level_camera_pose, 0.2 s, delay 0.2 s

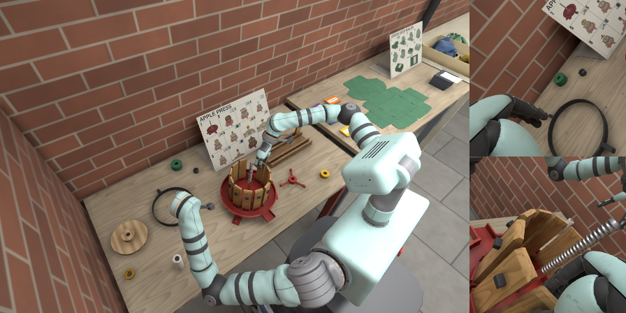R 148 911 724, 0 100 -2, -65 -2 -76, 10, tips 12 26 105, 17 49 106, 4 49 105. L -151 850 467, 0 100 0, 43 0 -90, 81, tips 13 10 103, 18 -89 104, 3 -90 105. Base. Camera 1092, 2 76 65, 100 -3 0
R537728431500600498435498424010t500500500i500500500m500500500 L462712367500600500543500410081t500500500i500500500m500500500 B500500500

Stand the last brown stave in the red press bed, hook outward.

R537728431500600498435498424025t500494500i500510500m500509500
